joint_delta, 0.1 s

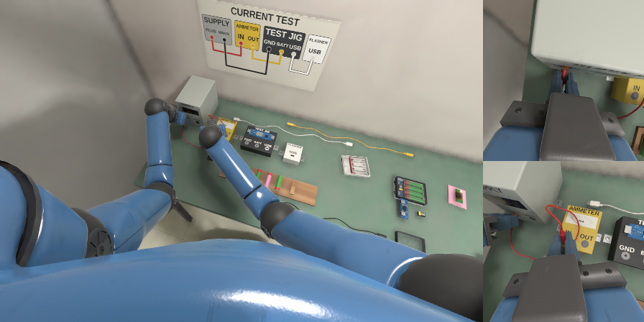R joints -44 27 73 -25 -62 36, 600 181 94, 69 15 -71, 22 -98 0, 11. L joints 17 22 79 14 -75 -29, 656 335 53, 49 -10 -87, -21 -98 0, 11. Torso joints 695. Base. Camera 90 9 783, 47 5 -88, 12 -99 0

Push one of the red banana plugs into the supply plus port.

R503503494503504498489 L497508487505521499489 B500500500
